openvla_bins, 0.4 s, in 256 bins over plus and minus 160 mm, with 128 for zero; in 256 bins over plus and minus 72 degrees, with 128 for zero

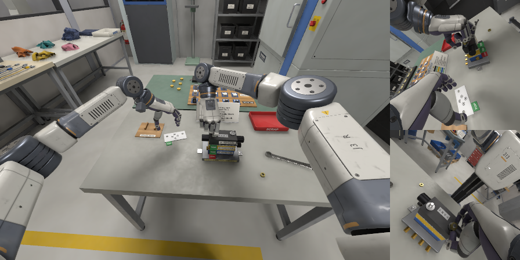R 69 6 594, 0 73 68, 11 68 -73, 14, tips 18 27 106, 17 67 108, 6 43 67, -10 42 59, -21 40 54. L -119 -21 642, 0 73 68, -93 25 -27, 70, tips 15 -4 125, 21 -90 126, 4 -90 125, -12 -90 122, -27 -91 109. Base. Head -2 43. Camera 533, 0 -73 -68

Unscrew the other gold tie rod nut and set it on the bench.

128 128 129 128 188 184 40 127 128 128 128 128 128 128 128 131 128 126 132 128 128 128 128 128 128 128 128 128 187 128 128 128 128 128 128 128 128 128 128 128 128 128 128 128 128 128 128 128 128
